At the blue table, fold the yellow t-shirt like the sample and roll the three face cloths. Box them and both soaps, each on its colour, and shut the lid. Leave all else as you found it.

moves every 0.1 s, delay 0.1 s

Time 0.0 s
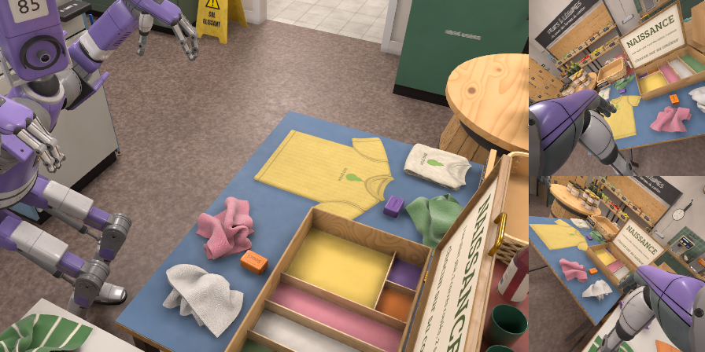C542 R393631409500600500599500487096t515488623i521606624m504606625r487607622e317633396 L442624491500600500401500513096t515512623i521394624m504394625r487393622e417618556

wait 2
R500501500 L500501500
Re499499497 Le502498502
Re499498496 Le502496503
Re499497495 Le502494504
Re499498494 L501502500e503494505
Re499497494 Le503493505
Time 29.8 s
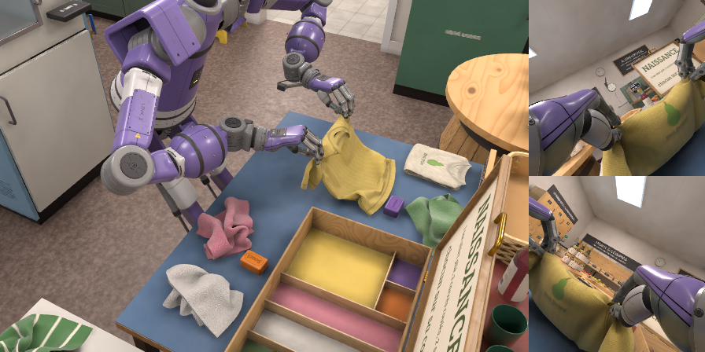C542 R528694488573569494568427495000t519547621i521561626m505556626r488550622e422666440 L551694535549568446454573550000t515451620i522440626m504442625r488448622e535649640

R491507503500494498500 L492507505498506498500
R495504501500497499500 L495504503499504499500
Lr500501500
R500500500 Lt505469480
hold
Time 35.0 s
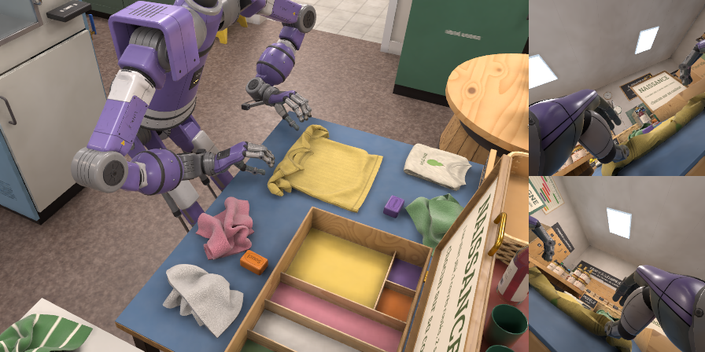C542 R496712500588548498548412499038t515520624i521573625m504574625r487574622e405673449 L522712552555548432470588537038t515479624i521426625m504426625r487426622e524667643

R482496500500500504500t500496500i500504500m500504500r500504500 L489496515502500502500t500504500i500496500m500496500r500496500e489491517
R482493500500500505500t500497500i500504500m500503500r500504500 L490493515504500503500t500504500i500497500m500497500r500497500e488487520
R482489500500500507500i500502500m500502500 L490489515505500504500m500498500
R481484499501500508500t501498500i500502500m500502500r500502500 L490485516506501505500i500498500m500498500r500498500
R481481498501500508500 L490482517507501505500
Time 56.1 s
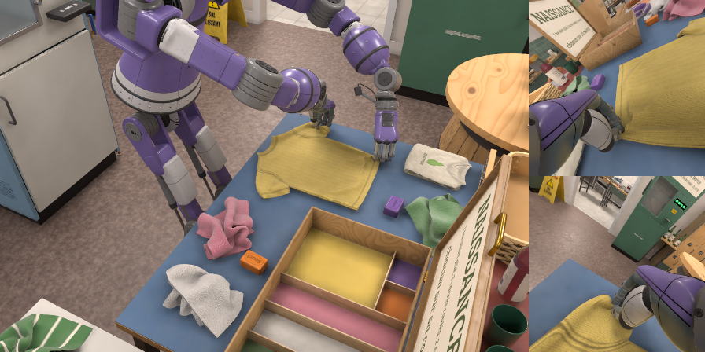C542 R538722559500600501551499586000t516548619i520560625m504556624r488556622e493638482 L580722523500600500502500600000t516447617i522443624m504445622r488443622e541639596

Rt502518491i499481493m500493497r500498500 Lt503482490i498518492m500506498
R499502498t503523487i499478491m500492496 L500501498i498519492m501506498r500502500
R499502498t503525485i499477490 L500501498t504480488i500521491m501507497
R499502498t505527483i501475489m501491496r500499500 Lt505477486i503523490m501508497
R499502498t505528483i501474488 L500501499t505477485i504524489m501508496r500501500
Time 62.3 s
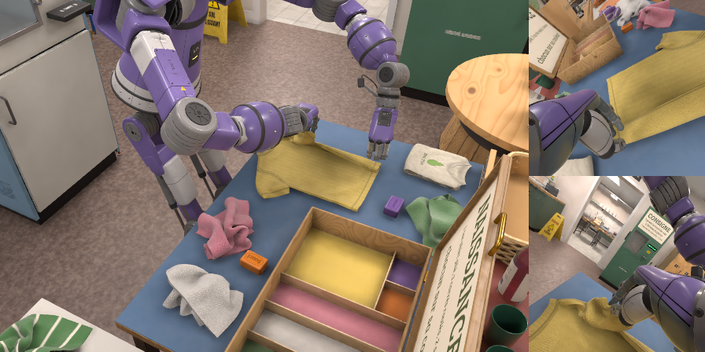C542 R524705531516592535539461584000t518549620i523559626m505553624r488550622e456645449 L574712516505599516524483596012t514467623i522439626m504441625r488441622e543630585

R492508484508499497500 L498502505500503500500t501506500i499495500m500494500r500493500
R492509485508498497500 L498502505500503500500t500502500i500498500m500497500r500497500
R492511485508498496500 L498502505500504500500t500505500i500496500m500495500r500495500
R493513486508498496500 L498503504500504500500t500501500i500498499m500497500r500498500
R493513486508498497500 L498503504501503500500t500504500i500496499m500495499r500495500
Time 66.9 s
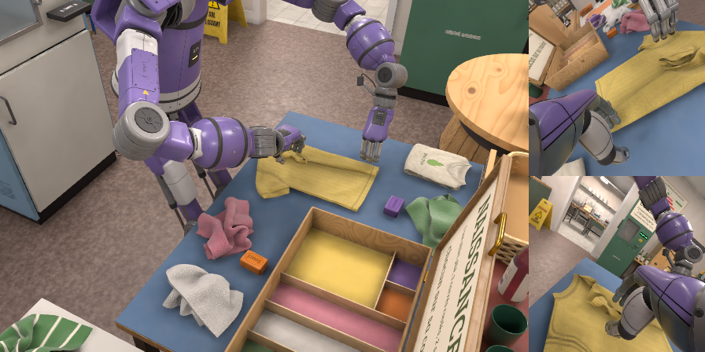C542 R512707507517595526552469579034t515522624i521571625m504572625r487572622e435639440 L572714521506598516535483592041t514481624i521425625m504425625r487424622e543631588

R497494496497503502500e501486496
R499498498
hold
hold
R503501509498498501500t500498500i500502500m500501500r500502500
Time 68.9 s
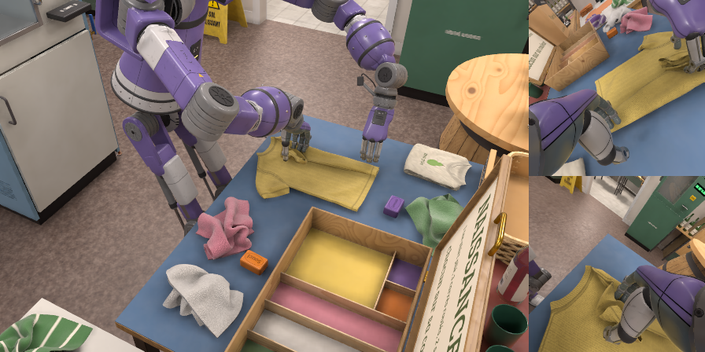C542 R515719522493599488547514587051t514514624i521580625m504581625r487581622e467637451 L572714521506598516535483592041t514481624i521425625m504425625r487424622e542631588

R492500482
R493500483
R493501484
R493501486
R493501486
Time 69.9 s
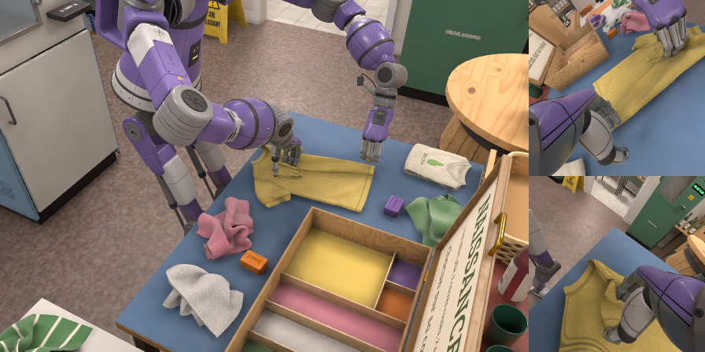C542 R508719505493599488547514587051t515514624i521580625m504581625r487580622e455632443 L572714521506598516535483592041t514481624i521425625m504425625r487424622e543631588

R506485480503506498500t500505500m500499500r500495500 L501499500
R511479479503506498500t501515498i500493499m500496499
R513478481503505498500t500502500i500499500m500499500
R510483486502504499500t501510498i500493499m500495499r500496500
R507490492t499493501i500502501m500499500r500502500
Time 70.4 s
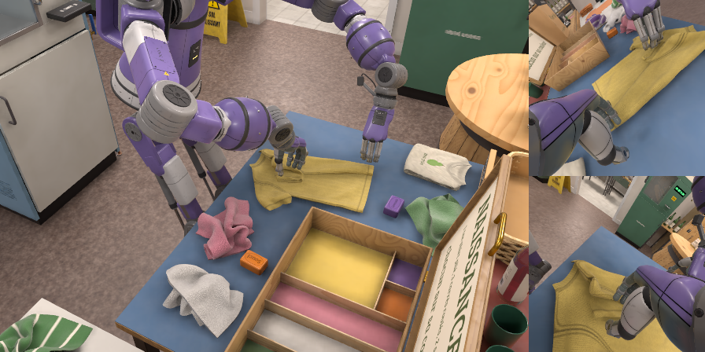C542 R512712497496600493554508584037t516524623i521574625m504577625r487575622e450628440 L572714521506598516535483592041t514481624i521425625m504425625r487424622e542631588

hold
hold
hold
R510500494500501500500 L493496501m500501500
R522499486501503499500t501501500i500499500r500499500 L486493503499500501500t501499500m501500500r500501500
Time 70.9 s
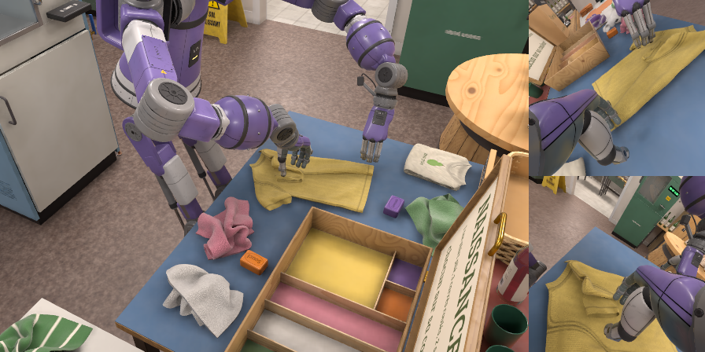C542 R514709495496600494556507582043t514518624i521576626m504576625r487577622e449627439 L572714521506598516535483592041t514481624i521425625m504425625r487424622e543631588

R535498479502505499500m500499500 L478489504498500501500t501500500i500501500m500501500
R542498474502506499500t500502500i500498499r500498500e518504507 L472487503497500501500t500499500i500502500m500501500r500502500e506484522
R545498473501507498500t500505499i500497499e521504509 L468486500497500501500t500495500i500503500r500501500e505483519
R543498474501507498500t500501500i500499500m500499500r500498500e520506510 L467488499497500502500t500499500i500501500m500502500r500501500e503486514
R538499477501508498500t500506499i500497500m500498500r500499500e518507511 L466490496497500502500t501494500i500503500r500501500
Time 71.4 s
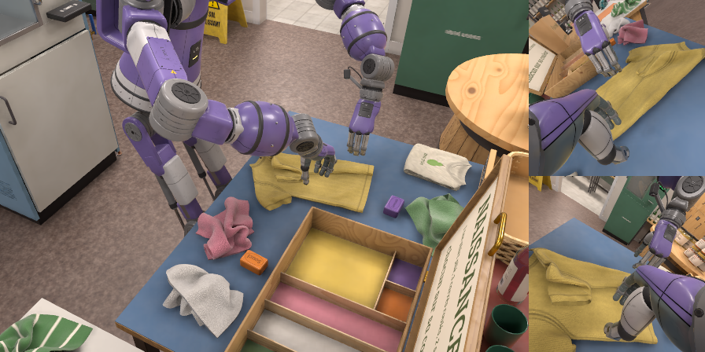C542 R531708485497600497563504578039t515520624i521574625m504575625r487575622e456629443 L561709522506599513535486593038t515479624i521427625m504426625r488426622e545625598

R532499480502508498500t500499501i500500501r500499500e516507510 L466493495497500502500t500501500i500501500
R524500485501507498500t500505500i500498500 L466496492t500497500i500502500r500501500
R517501490501505498500t500498500i500501500 L468498491498500501500t500502500i500499500
R513500493500504499500t500498500 L467499487498501501500
R510501495 L466501485498500502500i500499500m500501500r500501500
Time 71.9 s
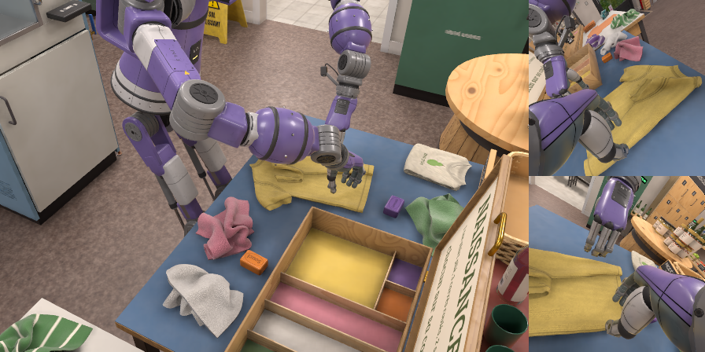C542 R547708476499600500572500569034t515524624i521572625m504573625r487574622e464632447 L543705518504600508535491593033t515476624i521429625m504427625r488427622e545620600

R509502495499502500500 L466502482498500502500e500494480
R508503496500502499500m500501500 L466502479498500501500m500499500
R507504496500502499500m500500501 L464503476498500500500t500495500i500502500m500501500
R506504496500502500500 L464505474498500501500t500499500i500501500r500501500
R505505497500502500500 L463507471498500501500t500495499i500503500m500502500
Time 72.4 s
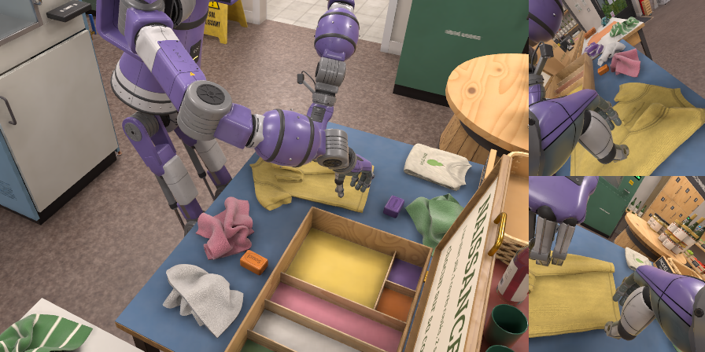C542 R551709473500600500575500566037t515521624i521573625m504573625r487574622e467635450 L524707506502600505536495593032t515476624i521429625m504428625r488428622e545617585

R505505498500502500500 L463508468498500501500t500501500i500499500m500499500
R504505498500502500500 L463509466497500501500i499500500m500500501e488526473
R503506499500502500500 L465510467t500503501i500499500e486539481
R502505500500502500500 L471510472498500500500m500501500e486535483
R500505500 L479508478
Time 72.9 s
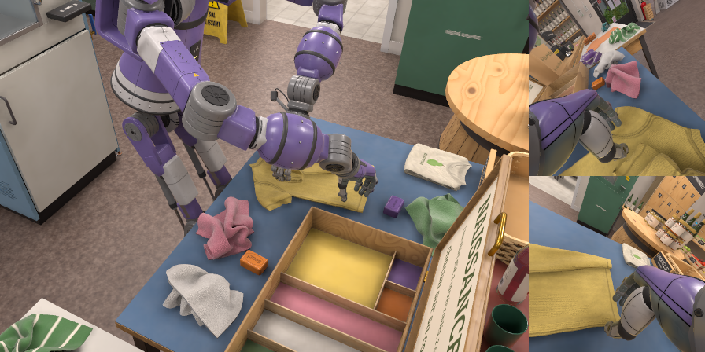C542 R554712473500600501577500564037t515521624i521573625m504573626r487574622e469636452 L505711490500600501536499593032t515477624i521429625m504429626r488429622e539630572

R500502499499501500500 L489504487499500500500
L496501495
hold
hold
R498497500500498500500r500499500 L504498508
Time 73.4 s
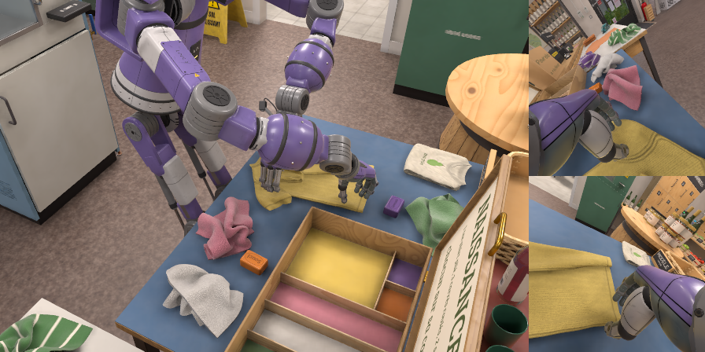C542 R554713473500600500578500563037t515521624i521573625m504573626r487574622e469636452 L501713485500600500536500593033t515477625i521429625m504429625r488429622e537632569

R495494499500495500500i500499500 L507495517501499500500t500501500i500499500m500499500r500499500
R492490499500492500500 L511492527502498499500
R489489500500489500500i500501500m500499499 L513491533503498499500t500502500i500499500m500498500r500498500
R486489499500488500500t500501500i500499500 L514492535503498499500r500499500
R483491498500488500500i500499500 L514493535503498499500i500499500r500499500e510487529
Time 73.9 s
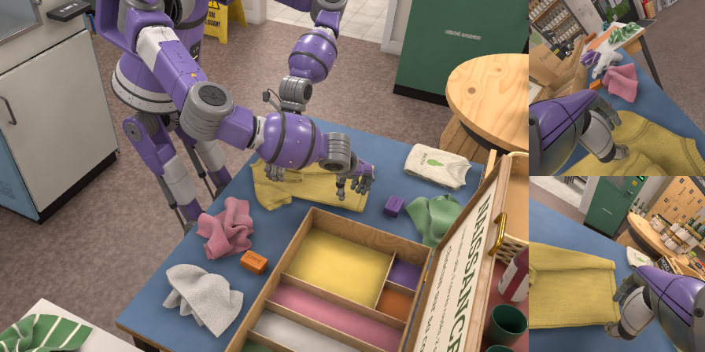C542 R550709472500600500569500572037t515521624i521573625m504572625r487573622e466635450 L506709497501600503534497594035t515479625i521428625m504428625r488427622e542628581

R481494499501488500500 L512496531503498499500t500501500m500499500r500499500e508488525
R479497499501488500500t500499500i500501500m500501500 L512498530503498499500t500501500i500499500m500499500
R477500500500487501500t500500501i501500500m500500501e489497493 L511501529504498499500i500499500r500499500
R473500501500486500500e487496492 L512501528t500501500i500499500m500499500r500499500
R469501501500485500500t500501500i500499500 L511503528503499500500t500501500
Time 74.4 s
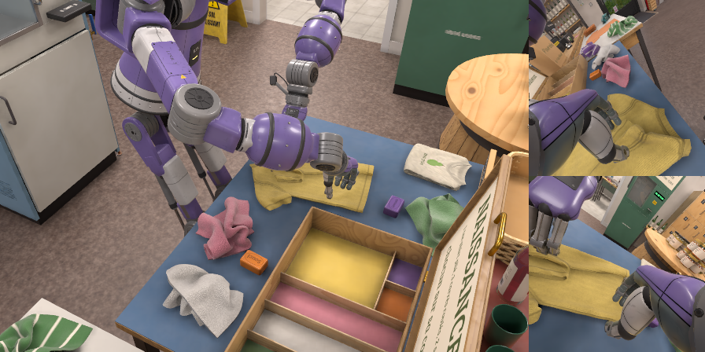C542 R541707472500600500554500584036t515521624i521572625m504572625r487573622e461634447 L511708511503600507530492595038t515480625i521427625m504427625r488426622e545625592

R467502502500486501500r500499500 L510505525503499500500t500502500i500499500m500499500r500499500
R467502502500486501500 L508505521503499499500t500501500
R468502502501486501500 L507504517503499499500t500501500i500499500m500499500r500499500
R470503503501486500500 L504503511502499499500
R473504503500486500500 L502502505
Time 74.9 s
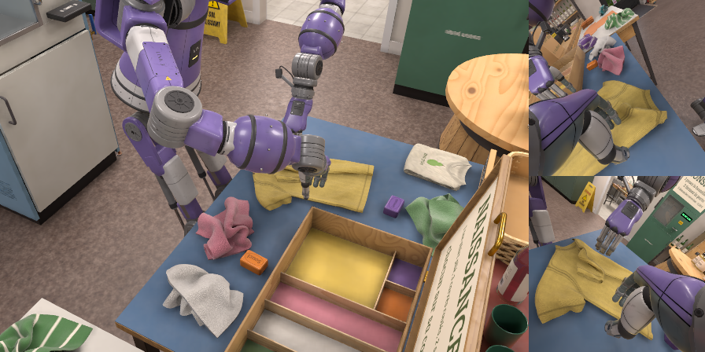C542 R524707472500600500530500595035t515522624i521571625m504572626r488572622e452633442 L516710524504599512528487595040t515481624i521425625m504425625r487425622e545623602

R476505503500486500500e492498497 L501502501501499500500
R478506503500486501500
R480508503500486501500 L500501500
R481510504500487501500
R485508503500489500500
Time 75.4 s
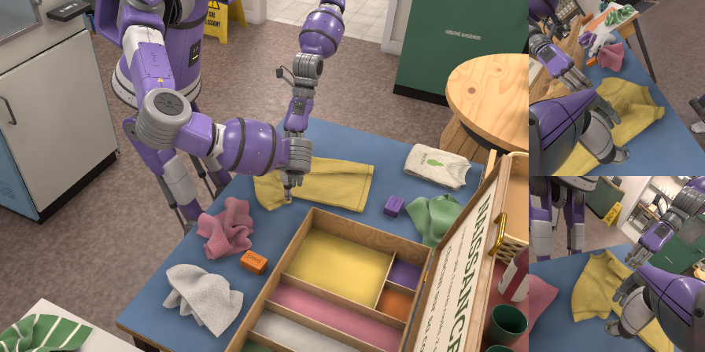C542 R512710474500600500506500600035t515522624i521571625m504572626r488572622e447633441 L517711525504599513527486595041t515481624i521425625m504425625r487424622e545623602

R489506503500491500500
R494503501
hold
R500500500
hold
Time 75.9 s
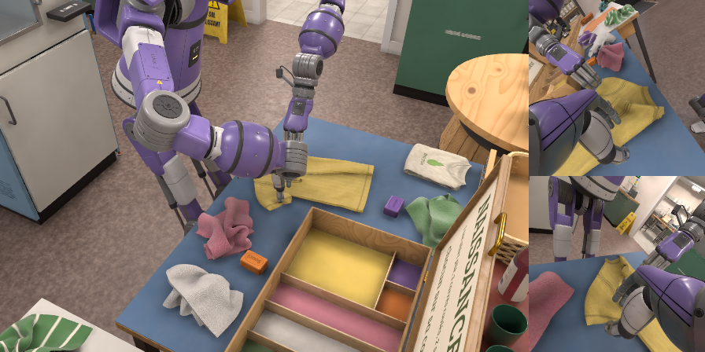C542 R507713475500600500493500600035t515522624i521571625m504572626r488572622e446635441 L517711525504599513527486595041t515481624i521425625m504425625r487424622e545623602

R501501500 L500501499
R500506500 L497503497500501500500
R500512500 L493506494
R500515501 L491507492
R500515501 L491507492
R500514501 L492507492500501500500
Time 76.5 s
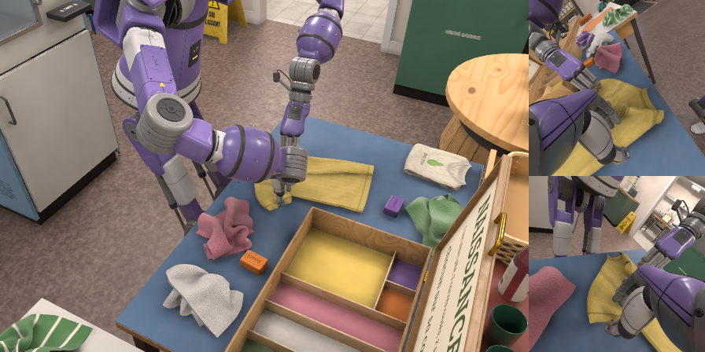C542 R507718475500600500493500600035t515522624i521571625m504572626r488572622e448638442 L514713522504599513528486595041t515481624i521425625m504425625r487424622e544626599

R500514500 L492507493
R499509500 L495504495
hold
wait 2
R500502500t500501500m500499500r500497500 L500501500
Rt500508498i500496499m500498499r500494500 L500502500
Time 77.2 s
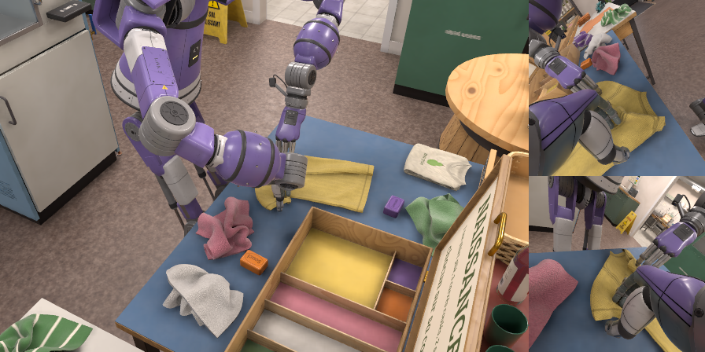C542 R507722475500600500493500600034t515522624i521571625m504571625r488572622e448639443 L512715520504599513529486595041t515481624i521425625m504425625r487424622e544628596

R500502501t500502500i500499500m500498500r500498500 L500502500
Rt501508499i500496500m500498500r500497500 L500502500
R499502501t502523493i500488497m500493498
Rt504538483i499479493m500488496r500497500 L499502499
R500501501t504533483i499479492m500488496r500496500
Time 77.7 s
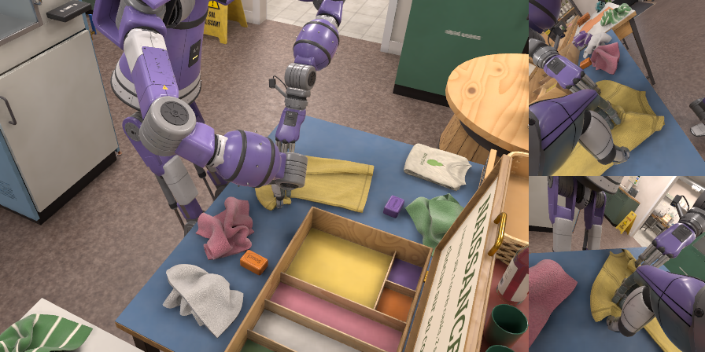C542 R507722476500600500493500600006t516542620i521561623m504565623r488566622e448640443 L511716520504599513529486595041t515481624i521425625m504425625r487424622e544629596

R500500501t503522488m501491498r500495500e502497499
Rt503521489i500483494r500496500 L500501500
R500500501t503521488i499481493m500493498r500496500 L500502500
R500501502t503520489i499481493m500493498r500496500 L500502500
R500501502t502519490i499482494 L499502500
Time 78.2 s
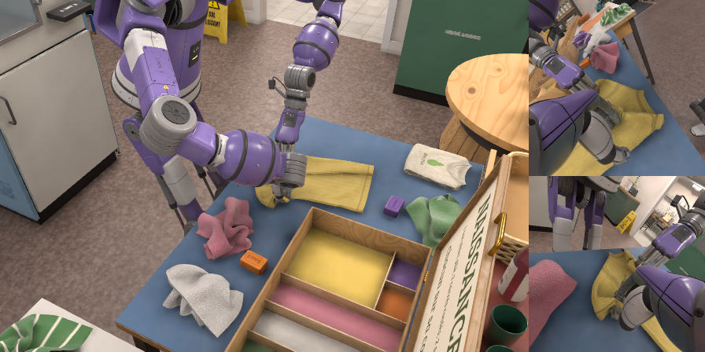C542 R507722476500600500493500600000t517547619i521560624m504558623r488560622e449639443 L511717520504599513529486595041t515481624i521425625m504425625r487424622e544630596

Rr500497500 L499502500
R500501502t503522488i499480492m500493497 L499502500
Rt503523488r500498500
Rt504525486i500478491m501492497 L500502500
R500501501t504527484i500477490m501491496r500499500 L500502499
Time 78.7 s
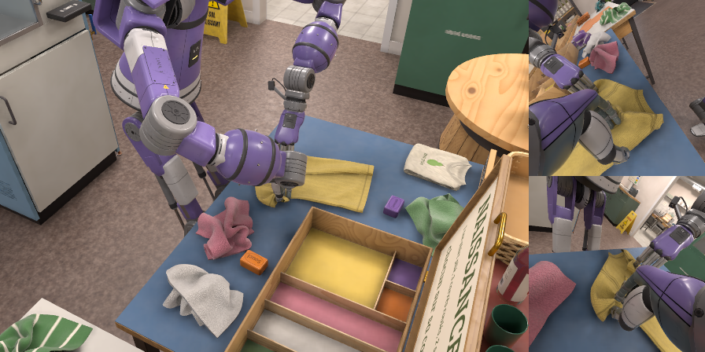C542 R507722477500600500493500600000t516546620i519560624m504556623r488556622e449639443 L511718520504599513529486595041t515481624i521425625m504425625r487424622e543631596

R500501502t505528483i502476489r500499500 L499502499
Ri501475489m501490496r500499500 L499501500
R499502501t503528483i498475489r500498500 L500502500
L500501500
Rt505529483i500474489m500491496
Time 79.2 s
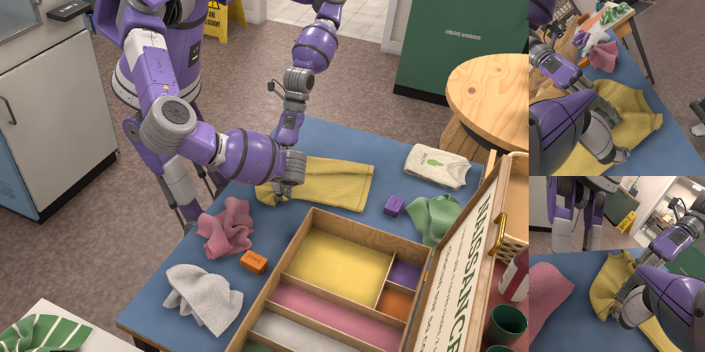C542 R506722477500600500493500600000t516547620i519560625m504554623r488554622e449639443 L511719520504599513529486595041t515481624i521425625m504425625r487424622e543631596

Rt505530482r500499500
Ri499474488m500490495
Rt504531481i498473488r500498500
L501500501
Rm502491496 L502500504
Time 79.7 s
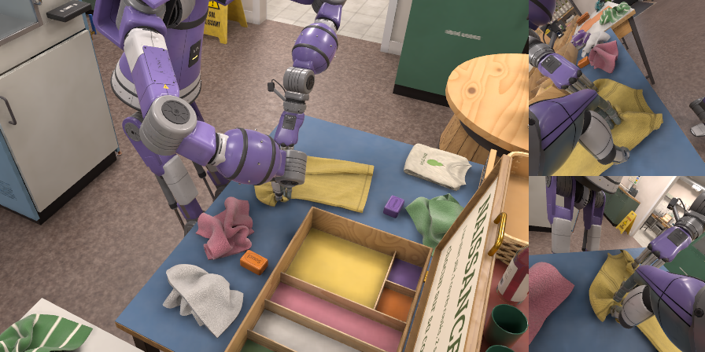C542 R507721478500600500493500600000t517547621i521559626m503552623r488552622e449639443 L510719520504599513529486595041t515481624i521425625m504425625r487424622e543631596

Rt504532480i498472487 L502500507
Rr500499500 L503500509e502495507
Rm501490495 L503500511
L504500511
L504500511
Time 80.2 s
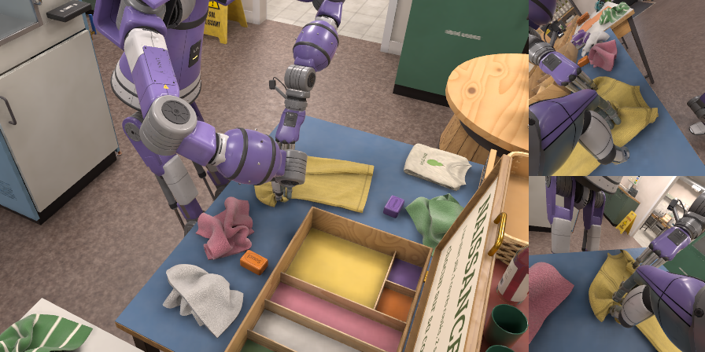C542 R507721478500600500493500600000t518546621i523559626m504552624r488550622e449639443 L512719524504599513529486595041t515481624i521425625m504425625r487424622e544630600

L504499512
L503499511
L504500510
L503500509
L502500507
